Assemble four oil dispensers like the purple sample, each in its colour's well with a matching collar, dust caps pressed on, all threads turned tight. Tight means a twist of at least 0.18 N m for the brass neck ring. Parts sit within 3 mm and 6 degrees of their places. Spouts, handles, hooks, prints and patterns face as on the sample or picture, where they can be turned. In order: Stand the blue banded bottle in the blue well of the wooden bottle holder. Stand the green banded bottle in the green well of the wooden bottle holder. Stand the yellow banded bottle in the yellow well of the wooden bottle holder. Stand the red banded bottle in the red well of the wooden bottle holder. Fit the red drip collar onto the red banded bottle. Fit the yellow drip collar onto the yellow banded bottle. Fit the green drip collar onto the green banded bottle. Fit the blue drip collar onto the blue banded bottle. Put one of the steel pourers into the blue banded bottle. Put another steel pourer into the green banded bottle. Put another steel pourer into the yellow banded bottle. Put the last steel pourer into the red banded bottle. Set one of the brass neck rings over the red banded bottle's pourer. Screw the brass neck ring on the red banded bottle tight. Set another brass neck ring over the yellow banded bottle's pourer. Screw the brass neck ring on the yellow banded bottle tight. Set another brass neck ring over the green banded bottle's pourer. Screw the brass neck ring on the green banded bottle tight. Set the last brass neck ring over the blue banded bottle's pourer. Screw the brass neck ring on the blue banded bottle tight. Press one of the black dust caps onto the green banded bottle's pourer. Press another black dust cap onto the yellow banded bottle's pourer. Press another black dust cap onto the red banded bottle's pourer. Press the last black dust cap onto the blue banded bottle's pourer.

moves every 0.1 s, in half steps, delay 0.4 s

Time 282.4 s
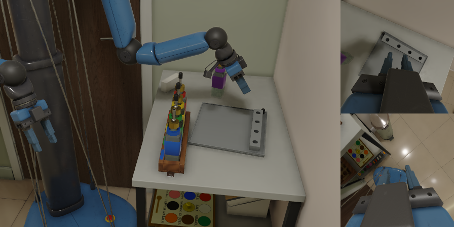C533 R410672466534591474440500420045e324625527 L573662542553584506512500401028e465634559

L552540545498462501500
L549544540498462501500
L544552535497464504500
L537558530497466504500
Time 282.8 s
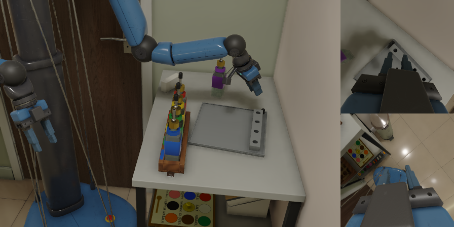C533 R410672466534591474440500420045e324625527 L586670553547586521540500408028e479630557

L522556520498472501500
L510546510498480501500
L502526504
L498506501500498500500
